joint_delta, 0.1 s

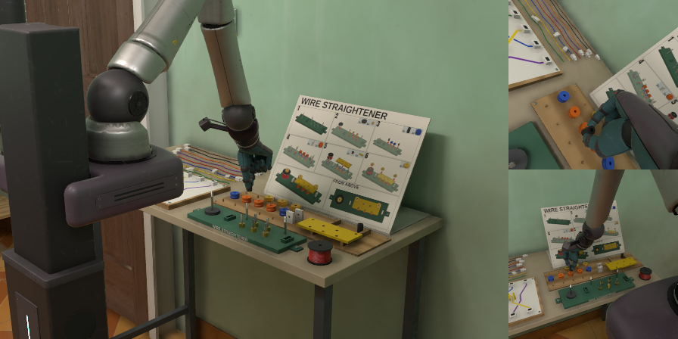R joints -10 49 1 111 -28 -18 14, 536 132 72, 0 0 -100, 91 42 0, 2, tips 15 34 124, 16 58 125, 6 44 69, -10 41 61, -21 39 56. Torso joints 767. Base. Camera -634 -1068 632, 67 68 -30, 71 -70 0

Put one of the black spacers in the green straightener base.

R521452467614510430481498t501505498i501495498m500500500r500500500l501500500 B500500500
